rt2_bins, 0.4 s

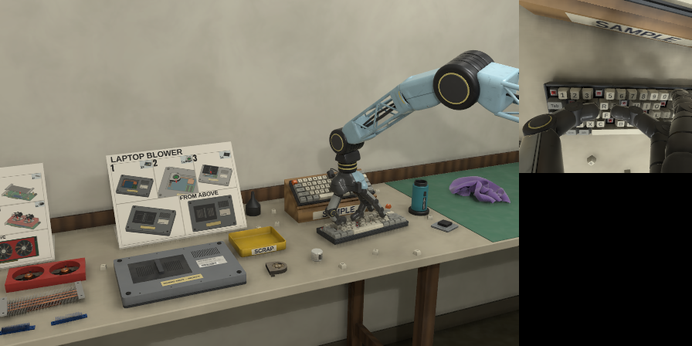R 815 -464 37, -4 -5 -100, -70 -72 6, 18, tips 0 -22 158, 30 113 166, 0 19 160, -30 113 166. Base. Camera 534 1180 744, 32 -90 -31, -94 -33 -2

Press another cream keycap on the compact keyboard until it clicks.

0 118 118 132 118 138 128 226 128 129 128 128 136 122 128 128 128 128 135 123 128 128 128
